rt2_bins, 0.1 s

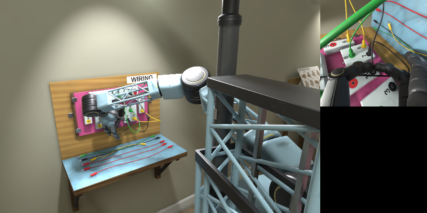R -298 838 926, 50 68 -54, -52 -25 -81, 3, tips 0 -13 157, 30 95 176, 0 13 158, -30 95 176. Base. Camera -418 -308 1342, 28 91 -29, 95 -30 -1

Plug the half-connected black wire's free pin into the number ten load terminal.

0 129 127 126 128 128 128 255 128 128 128 128 128 128 128 128 128 128 128 128 128 128 128
